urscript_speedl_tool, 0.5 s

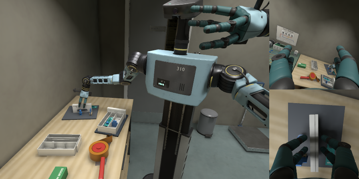R -410 602 1113, -26 96 -4, -18 -1 98, 34, tips 19 -25 131, 19 26 131, -19 25 131, -19 -25 131. L 158 -12 398, -99 7 8, 5 -38 92, 112, tips 19 66 131, 19 -66 131, -19 -66 131, -19 66 131. Base. Camera 679, 1 37 93, 100 -4 0

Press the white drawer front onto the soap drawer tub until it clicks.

speedl(in_tool([0.000, 0.000, 0.000, 0.00, 0.00, 0.00]), a=5) # right
rq_move(210) # right
set_thumb([0.000, 0.018, 0.000]) # right
set_index([0.000, -0.013, 0.000]) # right
set_middle([0.000, -0.017, 0.000]) # right
set_ring([0.000, 0.021, 0.000]) # right
speedl(in_tool([0.000, 0.000, 0.000, 0.00, 0.00, 0.00]), a=5) # left
rq_move(0) # left
set_thumb([0.000, 0.000, 0.000]) # left
set_index([0.000, 0.000, 0.000]) # left
set_middle([0.000, 0.000, 0.000]) # left
set_ring([0.000, 0.000, 0.000]) # left
set_base([0.000, 0.000, 0.000])
